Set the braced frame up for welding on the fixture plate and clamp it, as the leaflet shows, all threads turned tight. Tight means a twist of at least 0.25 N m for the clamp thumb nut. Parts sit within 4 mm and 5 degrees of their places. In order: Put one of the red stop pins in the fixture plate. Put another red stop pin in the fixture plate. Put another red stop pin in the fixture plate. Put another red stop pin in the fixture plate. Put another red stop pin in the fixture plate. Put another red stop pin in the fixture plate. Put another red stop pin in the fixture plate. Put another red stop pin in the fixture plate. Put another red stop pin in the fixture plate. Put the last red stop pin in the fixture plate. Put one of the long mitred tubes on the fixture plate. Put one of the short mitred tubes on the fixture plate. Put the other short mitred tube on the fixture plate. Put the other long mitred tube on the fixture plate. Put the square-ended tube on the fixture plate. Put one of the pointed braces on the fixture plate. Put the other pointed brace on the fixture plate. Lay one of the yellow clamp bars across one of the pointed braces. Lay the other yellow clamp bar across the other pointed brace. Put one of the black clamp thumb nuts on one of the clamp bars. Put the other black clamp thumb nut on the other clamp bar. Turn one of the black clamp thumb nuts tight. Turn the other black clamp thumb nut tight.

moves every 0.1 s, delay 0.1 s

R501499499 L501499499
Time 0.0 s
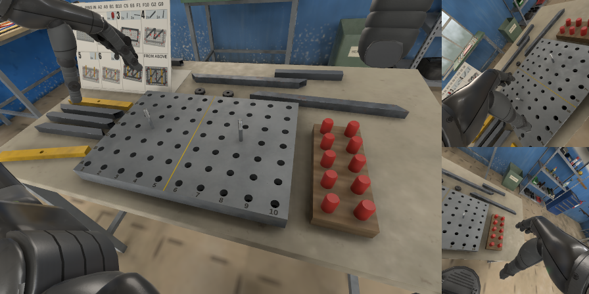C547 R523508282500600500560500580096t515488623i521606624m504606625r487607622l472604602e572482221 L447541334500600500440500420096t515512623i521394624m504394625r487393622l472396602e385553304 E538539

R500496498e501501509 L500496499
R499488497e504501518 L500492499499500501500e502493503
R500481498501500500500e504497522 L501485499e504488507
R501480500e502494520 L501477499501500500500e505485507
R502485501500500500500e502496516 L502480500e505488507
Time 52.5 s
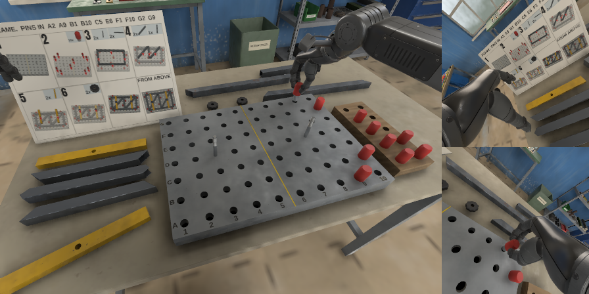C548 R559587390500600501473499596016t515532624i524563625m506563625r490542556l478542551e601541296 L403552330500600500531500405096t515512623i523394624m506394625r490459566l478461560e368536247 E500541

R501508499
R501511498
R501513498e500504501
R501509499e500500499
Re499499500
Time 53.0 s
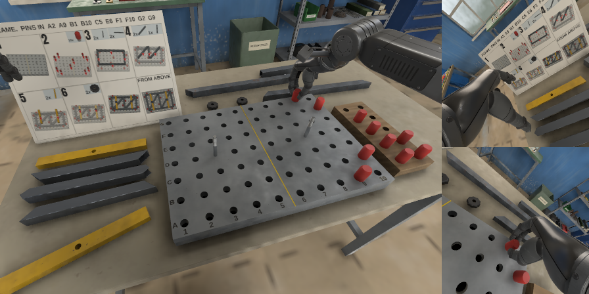C548 R559593390499600501472499596016t515532624i524563625m506563625r490542556l478542551e602544296 L403552330500600500531500405096t515512623i523394624m506394625r490459566l478461560e368536247 E500541

hold
hold
hold
R500500499t501509497i499494498m500496498
Rt500501500i500499500m500499500
Rt500499500i500501500m500501500
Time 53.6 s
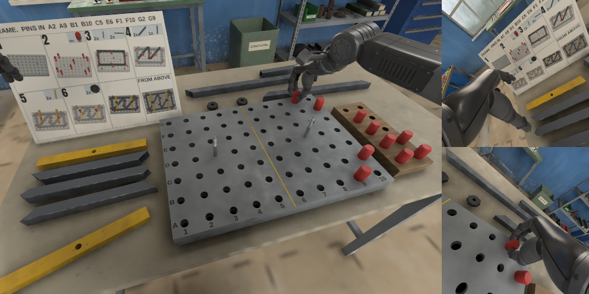C548 R559594390499600501472499596017t515531624i524563625m506563625r490542556l478542551e602544297 L403553330500600500531500405096t515512623i523394624m506394625r490459566l478461560e368536247 E500541

Rt500499500i500502500m500502500
Rt500499500i500503500m500503500
Rt500498500i500503500m500503500
Rt500494500i500505500m500505500r500500503l501498502
Rt500495500r500499504l500499503
Rr500498508l501498506
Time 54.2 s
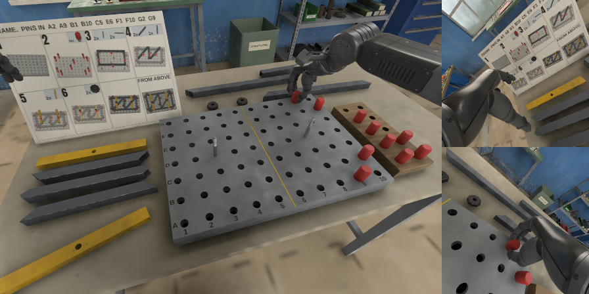C548 R559595390499600501472499596025t515527624i524567626m506567625r490542557l478542551e602544297 L403553330500600500531500405096t515512623i523394624m506394625r490459566l478461560e368536247 E500541

Rl500500504
R501494499l500500502
R501486499r500500502l500500502
R503477498501501500500r500500502
R506472497500502500500
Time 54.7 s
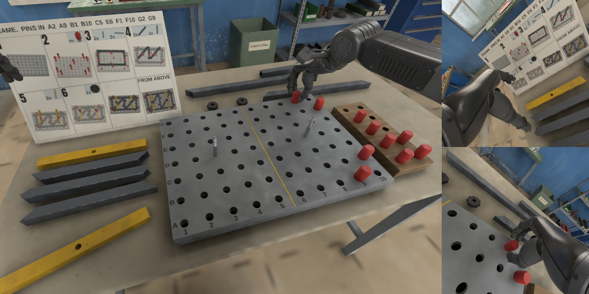C548 R559592390499600501472499596031t515524624i524570625m506570625r490540565l478540557e602543296 L403553330500600500531500405096t515512623i523394624m506394625r490459566l478461560e368536247 E500541

R516473492500506500500t500498500i500501500m500501500l500500501
R531480485500511500500
R544488479500515500500l500499501e527492477
R549495476499516500500e528493474
R548498476499517500500
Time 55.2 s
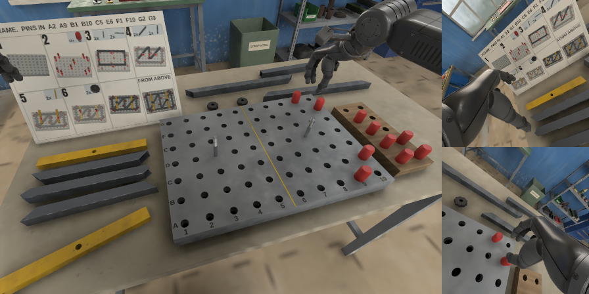C548 R570582385500600502486498599034t514522624i524571626m506571625r490540566l478540559e610538290 L403553330500600500531500405096t515512623i523394624m506394625r490459566l478461560e368536247 E500541

R549500477499517500500
R547499478499517500500
R546502478499516500500
R538507481499513500500
R527512487499509500500e510504487
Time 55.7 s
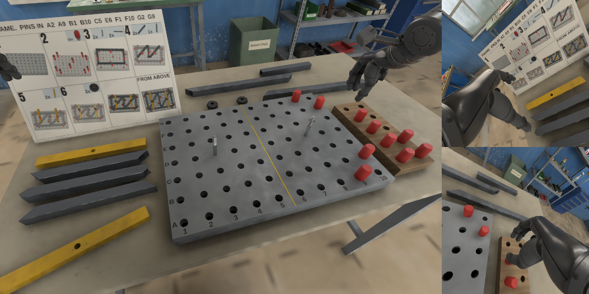C548 R594581374500600501515499599034t514522624i524571626m506571625r490540566l478539559e622538277 L403552329500600500531500405096t515512623i523394624m506394625r490459566l478461560e368535247 E500541

R514512493499505500500e504502495
R505506497e501500499
hold
hold
hold
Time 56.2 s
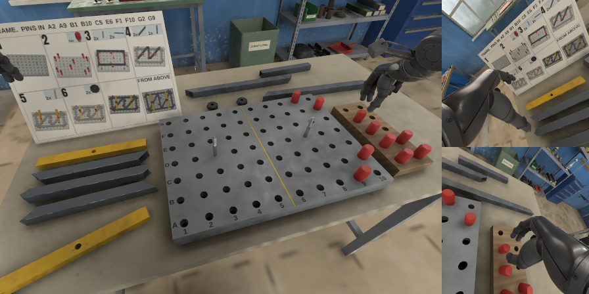C548 R602586371499600499524501597034t514522624i524571626m506571625r490540566l478539559e624540273 L403553330500600499531500405096t515512623i523394624m506394625r490459566l478461560e368536248 E500541

hold
hold
R500505499
R499512499501501499500t501503500i500497500m500498500
R500518499t501509500i500494500m500492500
R500518499t500510500m500490500
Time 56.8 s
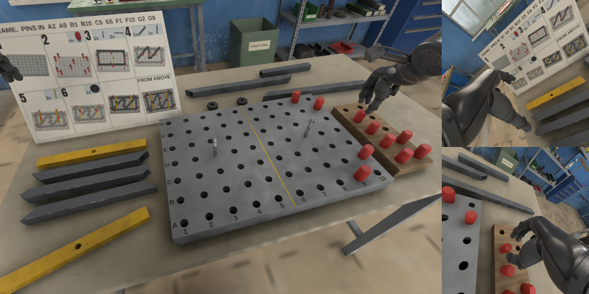C548 R601590371500600500525500597031t515523624i524569626m506570625r490540566l478539559e625540273 L403553330500600500531500405096t515512623i523394624m506394625r490459566l478461560e368536248 E500541

R500516499t500504500i500494500m500495500
R500514499t500504500i500495500m500497500
R500509499t501505498i499497499m500499499
Rt501513496i499495498m500494498r500500497l501501498
Rt502518494i498494497m499492496
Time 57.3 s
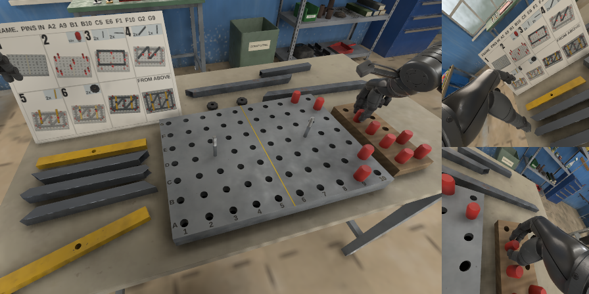C548 R601597371500600500525500597018t515530624i524563625m506563625r490540566l478539559e625543274 L403553330500600500531500405096t515512623i523394624m506394625r490459566l478461560e368536248 E500541

Rt501514496i499495498m499494497r500500497l501501497
Ri499494498m500493497r500500497
Rm500494498r500500497l500500498
Rt501514496r500500497l500500498
hold
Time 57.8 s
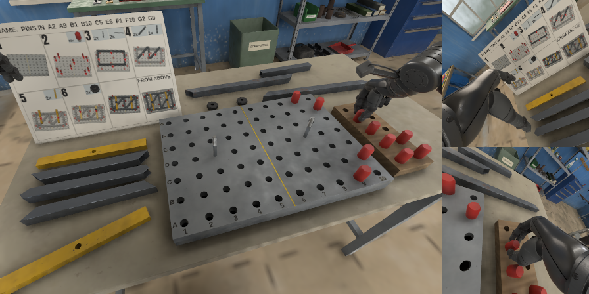C548 R601597371500600500525500597017t515531624i524562625m506562624r490540561l479540555e625543274 L403553330500600500531500405096t515512623i523394624m506394625r490459566l478461560e368536248 E500541

Rr500501497l500501498
hold
hold
R500491499i499494499r500501498l500501498
R500483499
R500475499m500492497
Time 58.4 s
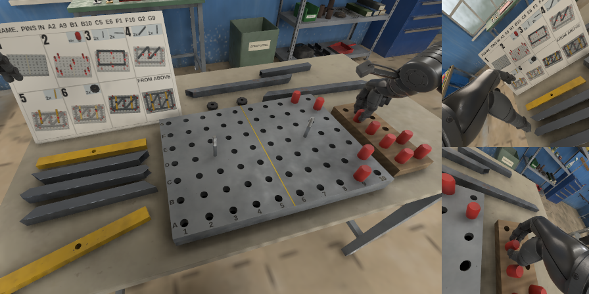C548 R601596371500600500525500597017t515531624i524563625m506562625r490541558l478541553e625543273 L403553330500600500531500405096t515512623i523394624m506394625r490459566l478461560e368536248 E500541

R498473499500499500500m500493497r499501499l500500499e499489498
R488468497500497500500t500514496i499493498m500492497e497487501
R475467495500495500500t501517495i499492498m500491497r499502499e497487502
R460474492500492500500t501519494i499491497m500490496e494489504
R451482490500490500500e493489506
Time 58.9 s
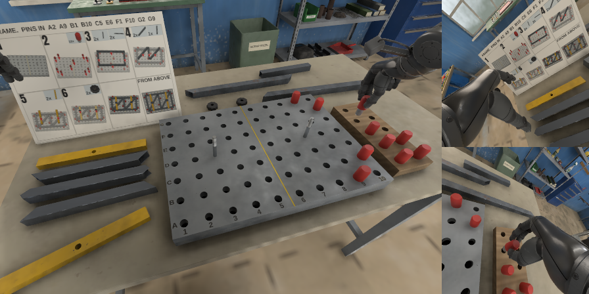C548 R597583370500600500521500598016t515531624i524562625m506562625r490542556l478542551e624538274 L403553330500600500531500405096t515512623i523394624m506394625r490459566l478461560e368536248 E500541

R447492489500489500500t501519493
R446495489500489500500
R446498489500489500500
R446498489500488500500
R445499489500488501500e484492516
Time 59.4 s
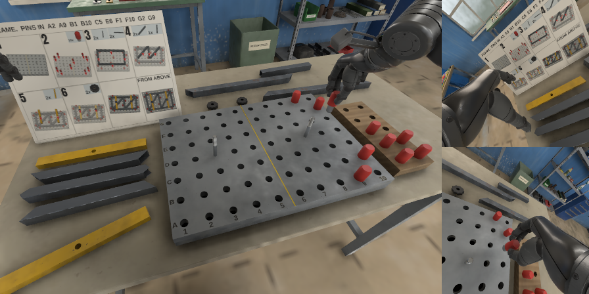C548 R571578365501600501503499600016t515532624i524562625m507563625r490543556l478542551e620534278 L403552330500600500531500405096t515512623i523394624m506394625r490459566l478461560e368536247 E500541

R446499489500489501500
R448499489500489500500
R449502489500489500500
R452505490500490500500e479497518
R458509491500491500500e481498516
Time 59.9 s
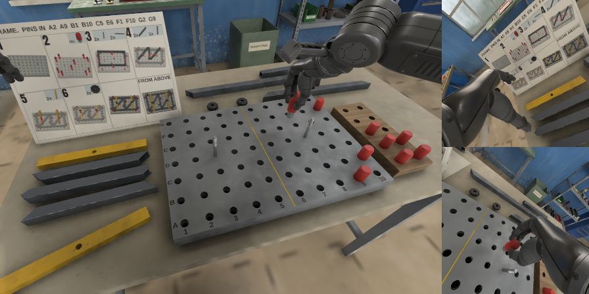C548 R543579360501600501483500599016t515532624i524562625m507563625r490543556l478542551e611532287 L403553330500600500531500405096t515512623i523394624m506394625r490459566l478461560e368536248 E500541

R469514493500493500500e487501512
R482517495500496501500
R493512497
R499504498t502519494m499489495
hold
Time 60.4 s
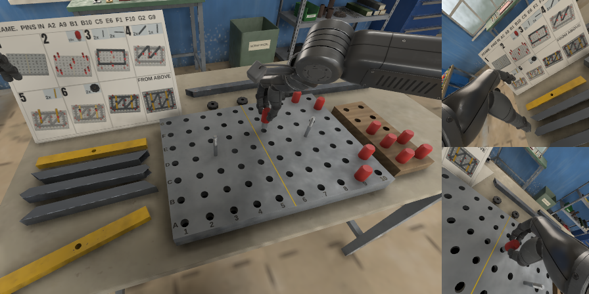C548 R529586356501600500473500596016t515532624i524562625m507563625r490543556l478542551e605533292 L403552330500600500531500405096t515512623i523394624m506394625r490459566l478461560e368536247 E500541

hold
hold
R502502499
R503505498501500501500
R502507498
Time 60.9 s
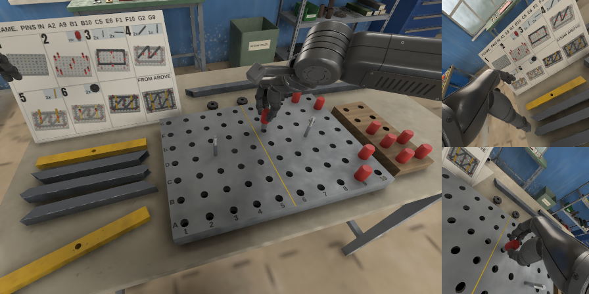C548 R529586356500600500473500596016t515532624i524562625m506562625r490543556l478542551e605533292 L403552330500600500531500405096t515512623i523394624m506394625r490459566l478461560e368536247 E500541

R502506499
R501507499
R501508499
R501511499
R501512499
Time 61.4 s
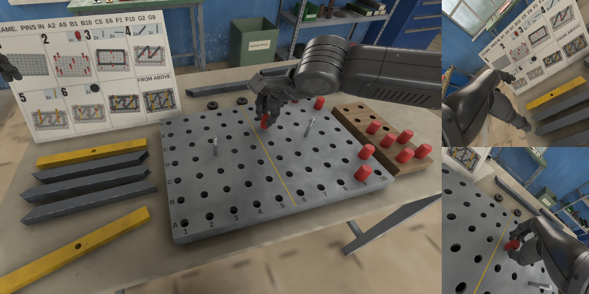C548 R530590356500600501473499596016t515532624i524562625m506562625r490543556l478542551e606535292 L403552330500600500531500405096t515512623i523394624m506394625r490459566l478461560e368536247 E500541

R501509499
hold
hold
Rt501510497i499496499m500495498
Rt500499500i500499500m500499500
Ri500501500m500501500
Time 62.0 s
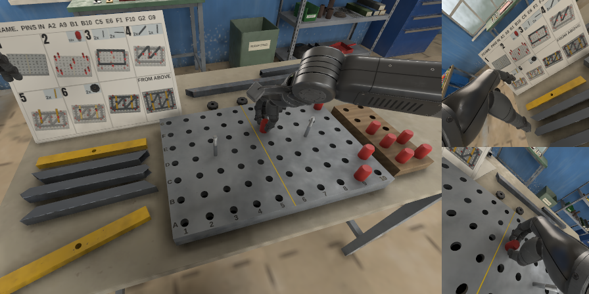C548 R530594356499600501473499596016t515531624i524562625m506562625r490543556l478542551e606537293 L403552330500600500531500405096t515512623i523394624m506394625r490459566l478461560e368536248 E500541

R501500499t500499500i500502500m500502500
Rt500499500i500503500m500503500
Rt500498500i500503500m500503500
R501499499t500495500i500505500m500505500r500498504l500499503
hold
Rt500497500i499503500m500503500r500498507l501498506
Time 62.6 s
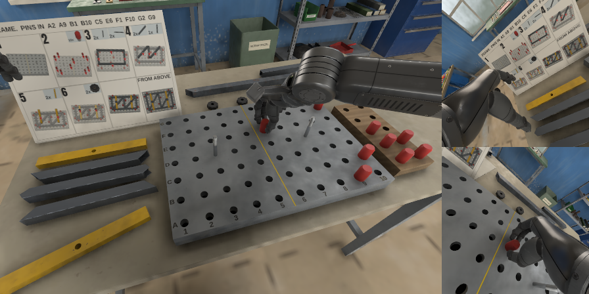C548 R530594356500600501473499596025t515527624i525566625m506566625r490543556l478542551e606537293 L403552330500600500531500405096t515512623i523394624m506394625r490459566l478461560e368536247 E500541

Rr500500504l501499503
R501494499r500500504l500500503
R501485499i500501500l500500502
R503474499500499500500r500500502e501488496
R506467499r500500502e503483493
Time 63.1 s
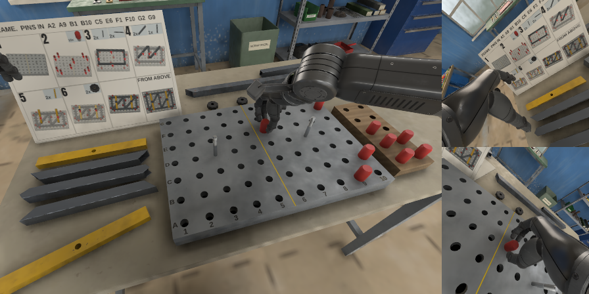C548 R530592356499600501473499596031t515524624i524569625m506569625r490541564l478540557e606536292 L403552330500600500531500405096t515512623i523394624m506394625r490459566l478461560e368536247 E500541

R518466498500497500500t500499500i500502500m500502500l501500501
R535470496500494500500r500499501
R550477496500492500500i500501500
R557486495500491500500t500499500l500499501
R558494495500491500500
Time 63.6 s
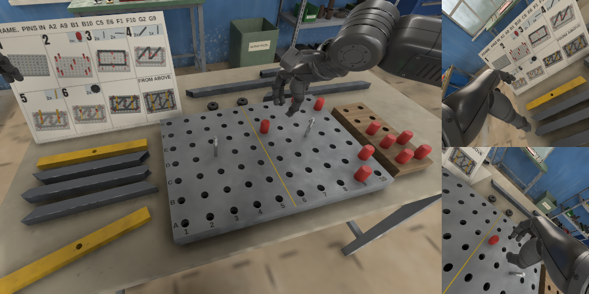C548 R542578356500600501466499594033t515523624i524571625m506571625r490540566l479540559e614533284 L403553330500600500531500405096t515512623i523394624m506394625r490459566l478461560e368536248 E500541

R558498494499491500500e526512467
R557499494499491500500e522511470
R558499495500490500500e519511472
R558500495500490499500
R558498494500491499500
